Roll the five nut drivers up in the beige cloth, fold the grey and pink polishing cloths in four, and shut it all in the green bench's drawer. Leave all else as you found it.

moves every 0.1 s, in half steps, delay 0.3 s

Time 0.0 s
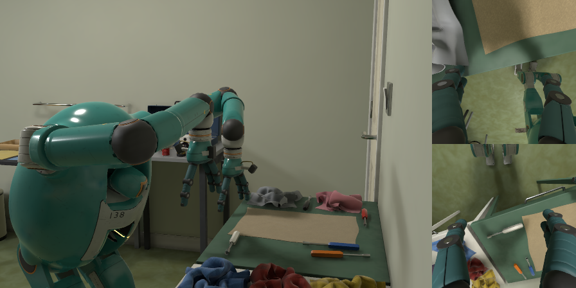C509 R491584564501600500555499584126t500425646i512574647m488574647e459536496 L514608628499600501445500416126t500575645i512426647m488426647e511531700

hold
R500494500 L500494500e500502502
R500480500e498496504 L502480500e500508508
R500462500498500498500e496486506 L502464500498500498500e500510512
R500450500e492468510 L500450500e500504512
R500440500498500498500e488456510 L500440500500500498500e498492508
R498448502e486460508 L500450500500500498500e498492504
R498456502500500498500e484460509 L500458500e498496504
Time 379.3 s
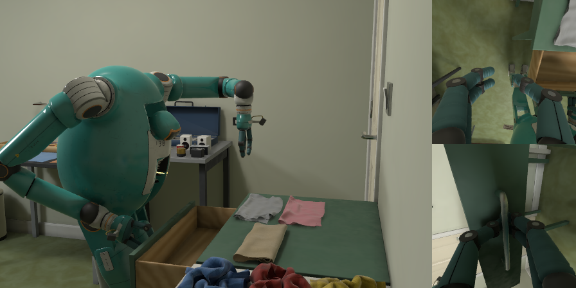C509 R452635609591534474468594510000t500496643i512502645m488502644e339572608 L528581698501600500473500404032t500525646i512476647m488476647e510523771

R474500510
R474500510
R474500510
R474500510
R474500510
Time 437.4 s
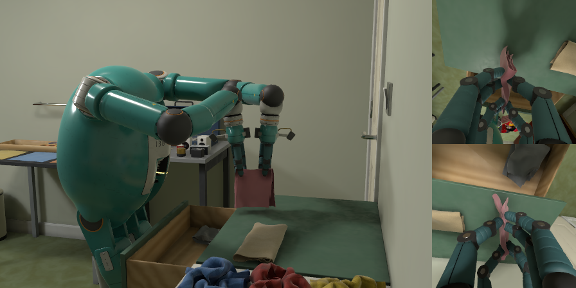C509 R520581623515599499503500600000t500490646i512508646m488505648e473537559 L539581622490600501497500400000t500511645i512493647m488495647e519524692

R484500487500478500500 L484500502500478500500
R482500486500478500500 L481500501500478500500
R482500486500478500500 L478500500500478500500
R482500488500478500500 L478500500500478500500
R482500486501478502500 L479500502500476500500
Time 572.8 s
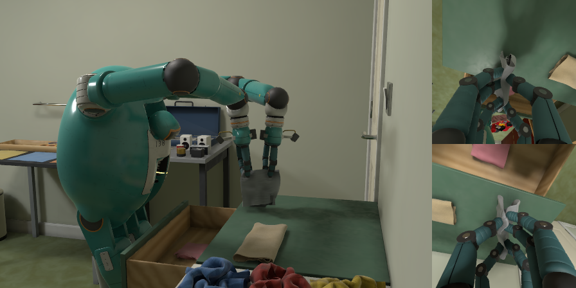C509 R525583626515599497491505599001t500490645i512511646m488505647e478505566 L543583627491599494510495401000t500511645i512494646m488495646e522520700

R494494500496482500500 L492496514497480499500
R496494500498480501500 L493494516496480501500
R496496500498480501500 L492496514496482501500
R496496500497482499500 L492496512497482499500
R496494501497480499500 L492494514497480499500
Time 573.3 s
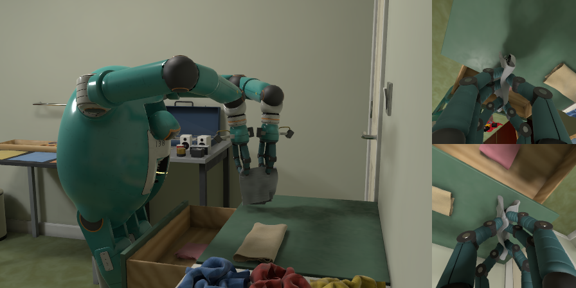C509 R524582626516599496475508597001t500490645i512511646m488505647e478503566 L542582630493599491526493404000t500511645i512494646m488495646e524519706

R496494501497480499500 L492494514497480499500
R494496502497482499500 L492496514497480499500
R496496501497482499500 L492496514498482501500
R496498501497480499500 L492498512498482501500
R496500500497480499500t500507497i500497499m500493497 L492498512497480499500
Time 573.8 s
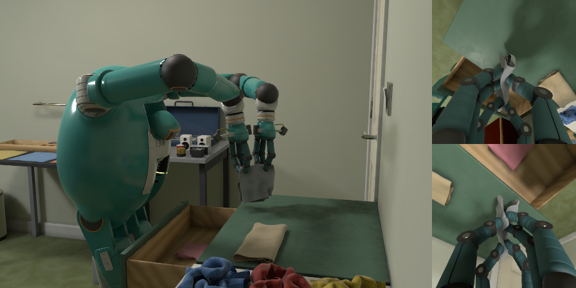C509 R523580626518598498456510589001t500490645i512511646m488505647e477502564 L539580634496599487544490411000t500511645i512494646m488495646e525518715

R496500500497482499500t500506497i500498499m500494497 L490500513497480499500
R498500501497482499500 L490500513497480499500
R498500501497480499500 L492500514497480499500
R496500501497480499500t500506498 L491502514499482498500
R496500501499480498500e497494499 L490502513499482498500
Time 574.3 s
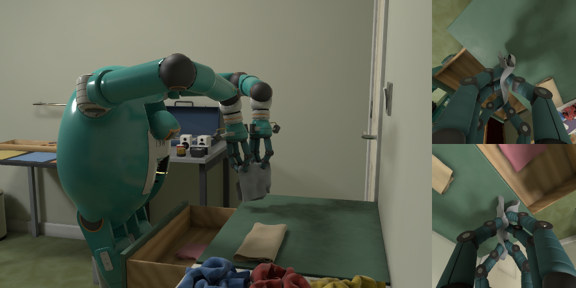C509 R522580627519598499441513580001t500490645i512511646m488505647e476502564 L537579637499599484560488421000t500511645i512494646m488495646e525517720

R498500501499482498500t500507497i500497499m500493497 L490500513497480499500
R499500503497482499500t500508497i500496499m500492497 L490500513497480499500
R497502503497480499500t500507497i500497499m500493497 L489500511499480498500
R497502503499480498500t500508497i500496499m500492497 L489500511499482498500
R498500501499482498500t500507497i500497499 L491500510497482499500
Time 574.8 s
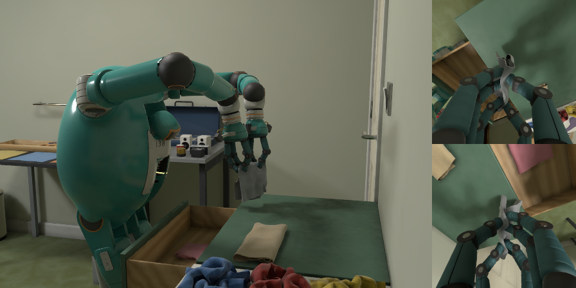C509 R521580627521598501428515567001t500490645i512511646m488505647e476501563 L534579641504598482573485433000t500511645i512494646m488495646e525517725

R498500501497482499500t500505498i500498499m500494497 L489500511497482499500
R499500503497482499500t500506497i500497499m500493497 L489500511499482498500
R499500503499484498500t500508497i500496499m500492497 L491500510499482498500
R501500502499484498500t500509496i500495498m500491496 L491500510499484498500
R501500502499484498500t500510496i500494498m500490496 L490500508499486498500
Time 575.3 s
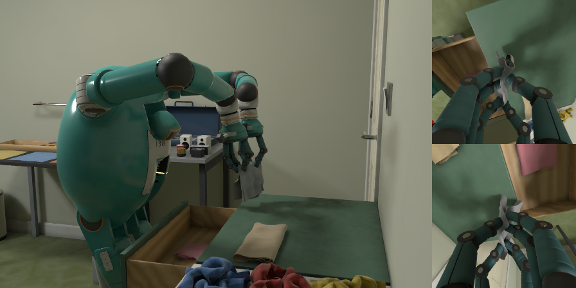C509 R521580628522598503417517553001t500490645i512511646m488506647e475502562 L531579643508598482583483447000t500511645i512494646m488495646e525516728

R501500502499486498500t500511495i500493498m500489495 L492500507499486498500
R499500503499488498500t500513494i500493497m500488494 L492500507499486498500
R499500503499488498500t500511495i500494498m500489495 L492500507499488498500
R498500501499488498500t500513494i500493497m500488494 L493500505499488498500
R500500500499490498500 L493500505500490500500
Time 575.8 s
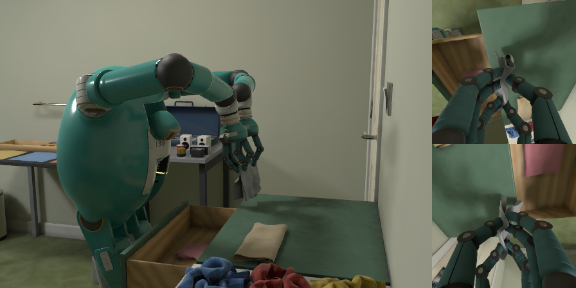C509 R521580629523597505410519540000t500491645i512510646m488506647e475502561 L529579645513598483590481460000t500511645i512494646m488495646e525516730

R500500500499492498500 L493500505500492500500
R501500502499492498500 L496500506499492498500
R499500503500492500500 L496500506499492498500
R498500501500492500500 L495500504500492500500
hold
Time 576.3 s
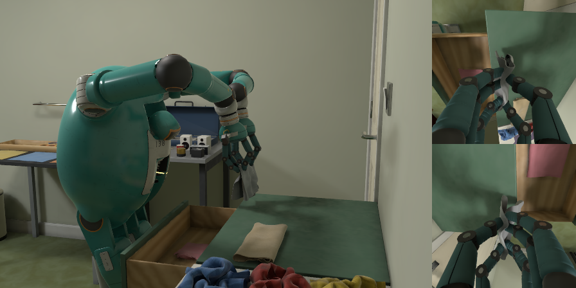C509 R521580630524597507407521531000t500491645i512510646m488506647e474502561 L527579647516597484593480469000t500511645i512494646m488495646e525515730

hold
hold
hold
hold
hold
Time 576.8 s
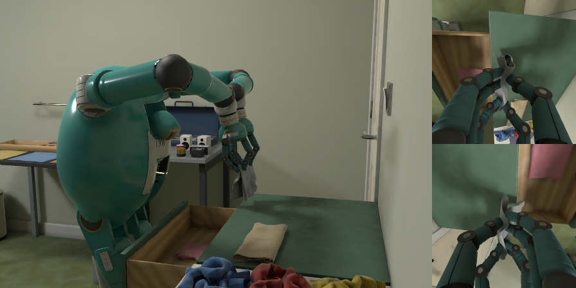C509 R521580630524597508406521527000t500491645i512510646m488506647e474503560 L526579647517597484594479473000t500511645i512494646m488495646e525515730

hold
hold
R494500502501500502500 L493502503501500502500
R484500504502500506500 L485502506501500504500
R477502507501502508500e499494503 L480502508503500507500
R473502508501502508500e499492503 L473502508504500509500
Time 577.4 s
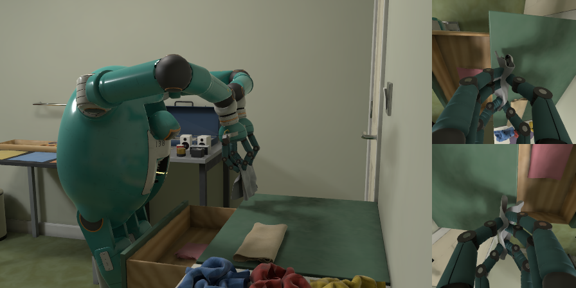C509 R520580630524597508406521527000t500491645i512510646m488506647e474503560 L526580648516597484594480473000t500511645i512494646m488495646e525515730

R469502510504500509500 L469502510504500509500
R466504511505500513500 L464504512504500511500
R462504513503500514500 L462504513505500513500
R460506513503500514500 L460506513504500516500
R459514512504500516500t500509496i500496498m500490496 L459514512504500516500
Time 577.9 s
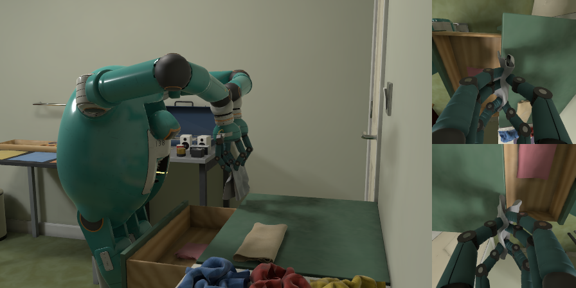C509 R512580633515598511405512528000t500491645i512510646m488506647e474502560 L518580650509599487595488473000t500511645i512494646m488495646e525516731

R463522510506500515500t500507497i500497499m500491496 L463522510506500515500
R465528509506500515500t500505498i500498499m500493497 L465530509506500515500
R468532511505500517500 L468534511504500516500
R469534510505500517500 L468534511504500516500
R469534510504500516500e505522502 L469534510504500516500
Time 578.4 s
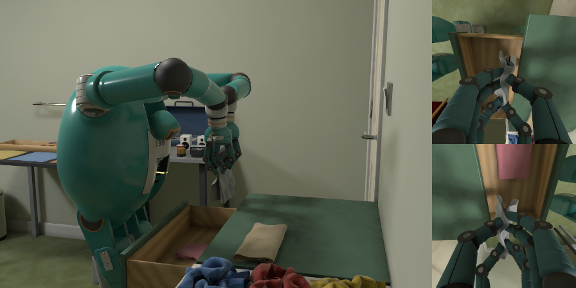C509 R502585636502599515404498528000t500491645i512511646m488506647e474506560 L508585653495600492596503472000t500511645i512494646m488495646e525520730

R469534508504500516500e505522502 L469536510504500516500
R469534508506500515500e504526500 L469536510504500516500
R469536508506500515500 L469536510506500515500e499522496
R469534510503500514500t500506497m500492497 L469534510506500515500
R469534510504500516500 L471534509504500516500
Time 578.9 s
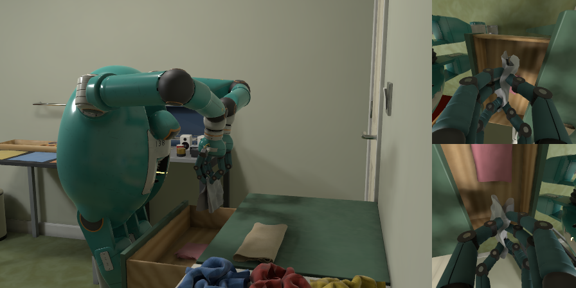C509 R493594638487597519406482528001t500491645i512511646m488506647e476513560 L498594656480598495595518473000t500511645i512493646m488495646e524528731

R469538510504500516500t500506498m500493497 L469538510504500516500
R472538506506500515500 L471538509504500516500
R474536506505500513500 L475536508503500514500
R477536507503500514500 L477536507505500513500
R479532506503500512500 L479534506504500511500
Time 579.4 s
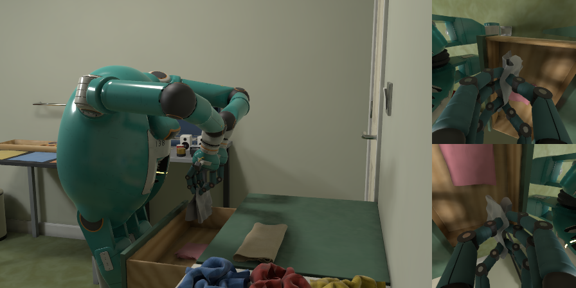C509 R484604641473594523409468527001t500491645i512511646m488506648e477522561 L490604658466594500591532474000t500511645i512493646m488495646e523535730

R481530505504500509500 L483530505504500509500
R484524504504500509500 L485524506502500510500
R488520503503500507500 L487520505501500508500
R488516503502500506500 L489516504502500506500
R494510500 L494510502
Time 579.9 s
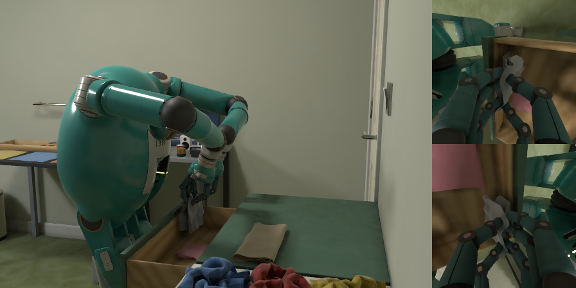C509 R478612643464589526413457525001t500491645i512511646m488506648e476531562 L484612660456590503587543475000t500511645i512493646m488495646e522543730

hold
R500500500
hold
hold
hold
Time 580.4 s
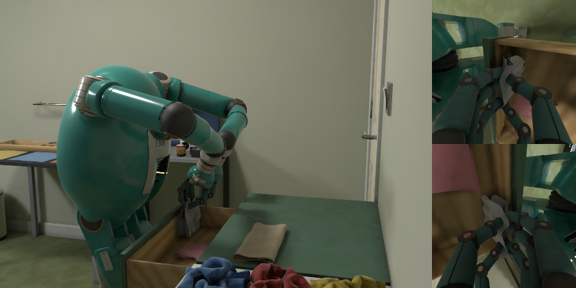C509 R477614643461588527414455525001t500491645i512511646m488506648e476533562 L483615660454589503586545475000t500511645i512493646m488495646e521544730

hold
hold
hold
hold
hold
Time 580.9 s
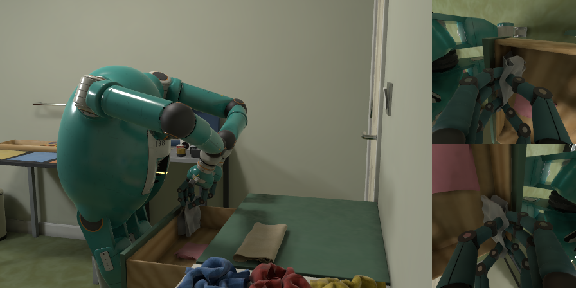C509 R477614643461588527414455525001t500491645i512511646m488506648e476533562 L483615660454589503586545475000t500511645i512493646m488495646e521544730

hold
hold
hold
hold
R506504498 L504502499
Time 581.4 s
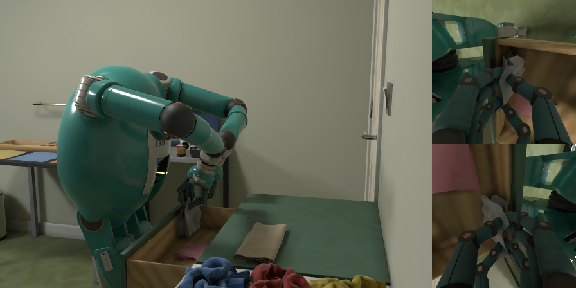C509 R477614643461588527414455525001t500491645i512511646m488506648e476533562 L483615660454589503586545475000t500511645i512493646m488495646e521544730

R511506496 L510506498
R514508497499500498500 L516508496499500498500
R517510495e505498507 L519510495
R521514494499500498500 L523512493499500496500
R525516492499500496500 L525514492
R525518492498500494500 L525518492498500494500
R523520493497500493500 L523520493499500492500
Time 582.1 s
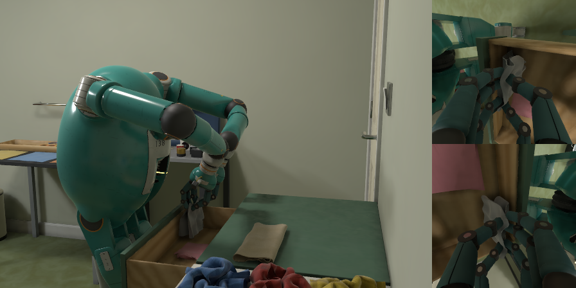C509 R481617642462589526414456525001t500491645i512511646m488506648e477533564 L486617659455589503586544475000t500511645i512493646m488495646e521545729

R521524494496500491500 L521522494498500490500
R520526492496500491500 L521524494496500491500
R520526492497502488500 L522526496496500489500
R521524494497500488500 L519526495497500488500
R520524492496500489500t500506497m500492497 L519524495497500488500
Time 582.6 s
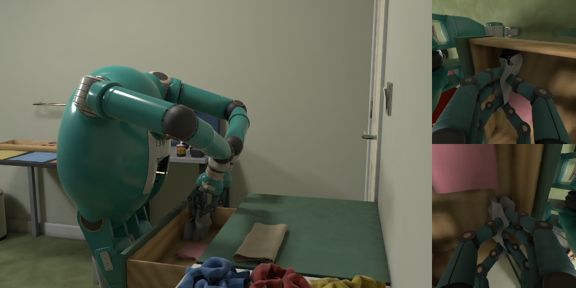C509 R487622640468592524411462526001t500491645i512511646m488506648e477536565 L493622657461592501589538474000t500511645i512493646m488495646e521546727

R519526493496500491500 L519524495496500491500
R519526495496500491500 L521526494496500491500
R519526495497500488500t500507497i500496499m500492496 L519526495497500488500
R517526493497500488500t500506498i500497499m500493497 L517524495497498488500
R515526494496500491500e505504507 L516524496496498491500
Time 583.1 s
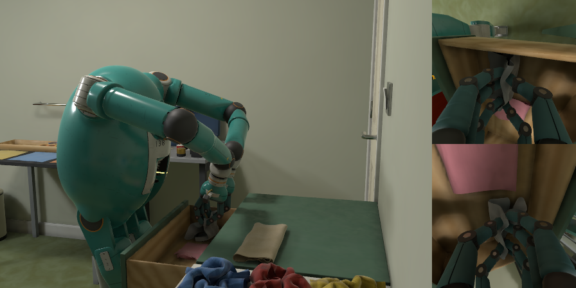C509 R493629638477595522408471527001t500491645i512511646m488506648e478538567 L498629656470595499592529473000t500511645i512493646m488495646e520548726

R516522496496500491500 L516522496496500491500
R515518494496500491500 L514520497496500491500
R511514496497500493500 L512514497497500493500
R507512497 L508512499
R504508499499502498500
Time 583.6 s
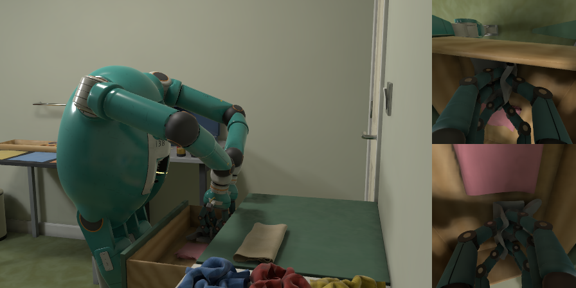C509 R497636637486597519406481527001t500491646i512511646m488506648e478540568 L503636654479598496594519473000t500511645i512493646m488495646e519551726

L502502499499500498500
hold
hold
hold
hold
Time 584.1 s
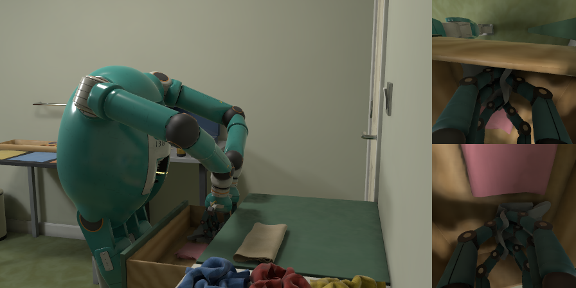C509 R499638637489598518405484528001t500491646i512511646m488506648e478541568 L505638654482598495595516472000t500511645i512493646m488495646e519551725

hold
L499498503
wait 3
R499500498499500498500 L502500499
R501500497 L502500499501500497500
R504500499499500496500t500507497m500492497 L504500499500500494500
R504500499497500493500t500508496i500496498m500491496 L504502499498500494500
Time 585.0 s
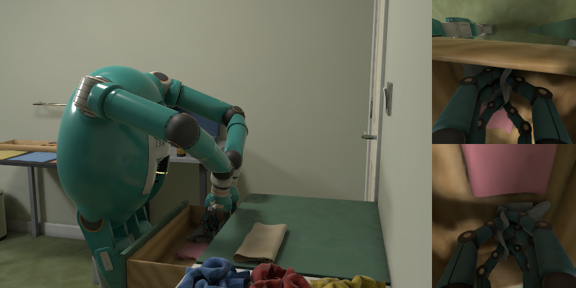C509 R499638637489598518405484528001t500491646i512511646m488506648e478541568 L505637654482598495595516472000t500511645i512493646m488495646e519551726

R502502499498500490500t500509496i500495498m500490496 L506502500497500493500
R504502499498500490500t500506497i500497499m500493497 L506500500496502491500
R505500496496500491500 L506500498498502490500
R507500495496502491500 L506502500498500490500
R505502496496502491500 L506502500496500491500
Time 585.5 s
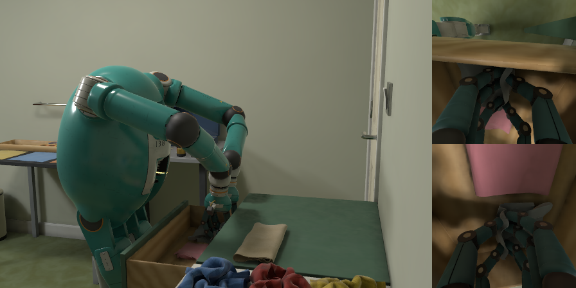C509 R500638637495598517405490528000t500491645i512511646m488506648e478540568 L506638654488599493595510472000t500511645i512493646m488495646e519551726

R504502499496500491500 L506502500496502491500
R506502498496500489500t500508497i500496499m500492496 L506502500497502488500
R505502496496500489500t500509496m500491496 L507500497497500488500
R505502496496502491500t500510495i500494498m500490495 L507500497496500491500
R507500495498502490500t500511495m500489495 L506500500496502491500e502494499
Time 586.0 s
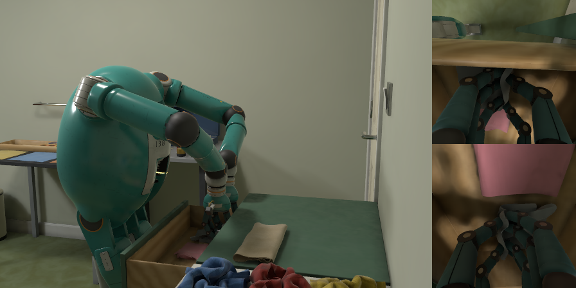C509 R502638636504599514404500529001t500491645i512511646m488506648e478540568 L508638653497600491596500471000t500511645i512493646m488495646e519551726

R506500498498500490500t500513494i500493497m500488494 L506500500498502490500
R506502498496500489500i500492497m500487494 L506500500498500490500
R506502498496502491500 L506502500496500491500
R506500498497502493500 L506502500496502491500
R506500498497502493500 L504500500497502493500
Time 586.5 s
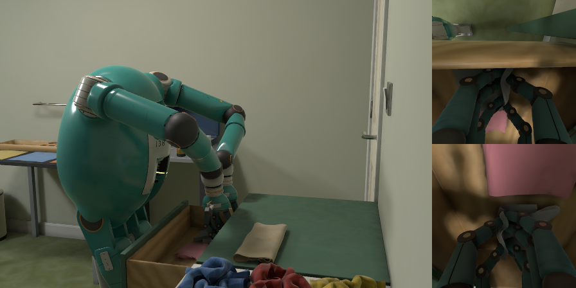C509 R504638635514598512405510529000t500491645i512510646m488506647e478541568 L510638652506599488595490470000t500511645i512494646m488495646e519550726

R501500497498500494500 L503500501
R501500497499500496500 L503502501499500498500
hold
hold
hold
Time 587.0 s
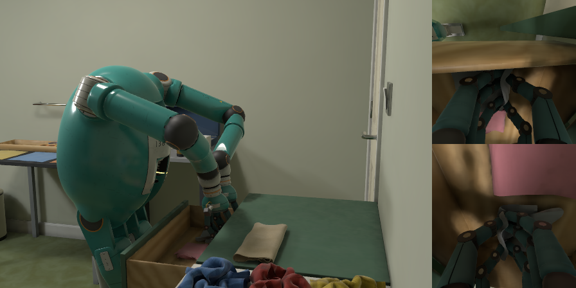C509 R505638635521597509406517530000t500491645i512510645m488506647e477542568 L511638652512598486594484469000t500511645i512494646m488495646e519551727

R500496500 L499494503499498498500
R500490500499498498500 L497490503
R499484498 L497486503501498497500
R499482498497498499500 L498482501500498496500
R499482498497498497500 L498480501498496494500
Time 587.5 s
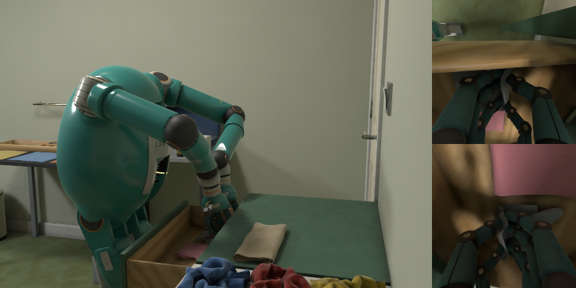C509 R505638635522597509406518530000t500491645i512510645m488506647e478541567 L511637652514598485594482470000t500511645i512494646m488495646e519551727

R500482500498498494500 L497480503
R500484500 L497484503499498496500
R499486498499498498500 L501486502499498496500
R501492497499498498500
hold
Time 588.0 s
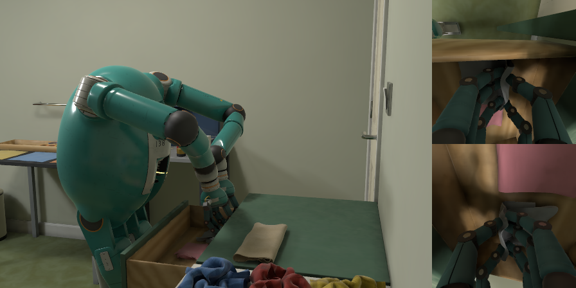C509 R505633635525597508406522528000t500491645i512510645m488506647e478538567 L510632652518597485594478472000t500511645i512494646m488495646e520549728

hold
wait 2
R499494498 L498494501501500497500
R499488498499500498500 L498488501
R499482498499500496500 L501482502499500496500
R500480500498502494500 L503478501499500496500
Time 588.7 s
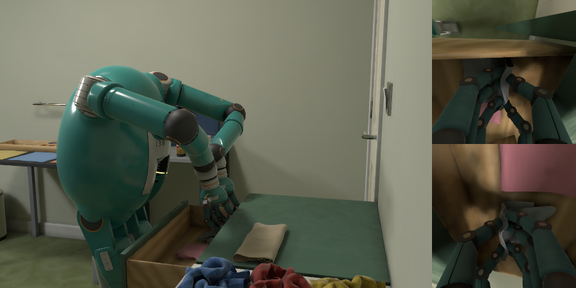C509 R505632635526596508406523527000t500491645i512510645m488506647e478537566 L511631652520597485593477473000t500511645i512494646m488495646e520549728

R502476499498502494500 L503474501500500494500
R501472497498500494500 L501472502500500494500e506480498
R501470497498500494500 L500472500498500494500
R501470497498500494500 L503472501498500494500
R503474497497500493500 L504474500497500493500
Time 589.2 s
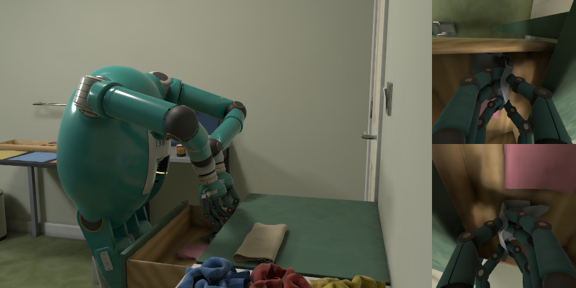C509 R505626635530595507408527527000t500491645i512510645m488505647e478534565 L511625652524596484592472473000t500511645i512494646m488495646e521545728

R506476498496500491500 L506476500499500492500
R506478498496500491500 L506478500498498490500
R507478497496500491500 L506478500496498491500
R507480495496500491500 L508478499496500491500
R509480494496500491500 L508480499498500490500
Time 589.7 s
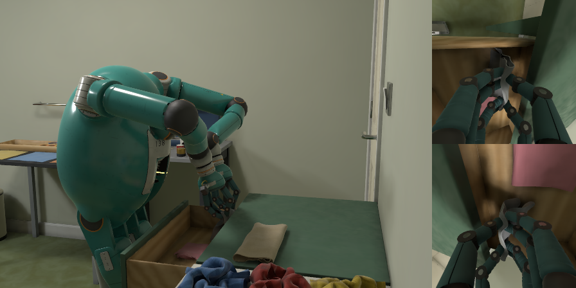C509 R506619635536593505410534526000t500491645i512510645m488505647e478531565 L512619652530594482590466473000t500511645i512494646m488495646e522543729

R507482495496500491500 L508482499498500490500
R507484495497502493500 L506484498499500492500
R505488496498502494500 L504486500498500494500
R503490497498500494500 L504490500499500496500
L503496501e503492497
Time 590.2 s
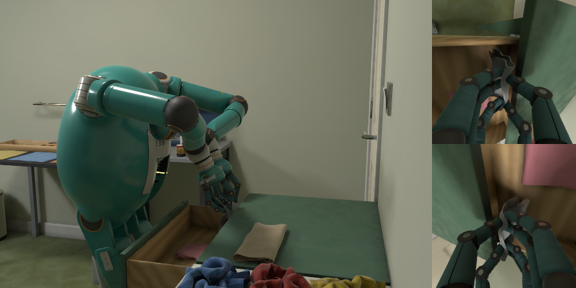C509 R509613634545589502413543526000t500491645i512510645m488505647e478529565 L514613651539590479587457475000t500511645i512494646m488495646e522541728

R501500497
hold
hold
hold
R499500498
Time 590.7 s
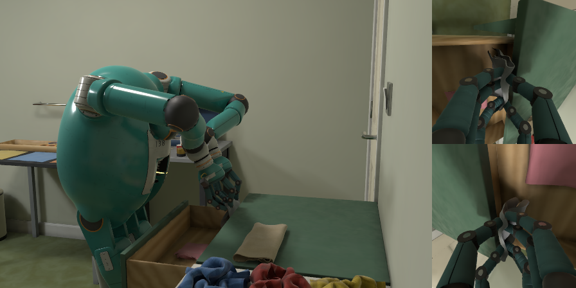C509 R509612634547588502414545525000t500491645i512510645m488505647e479529565 L515611651541589479586455475000t500511645i512494646m488495646e523540728

hold
hold
hold
hold
hold
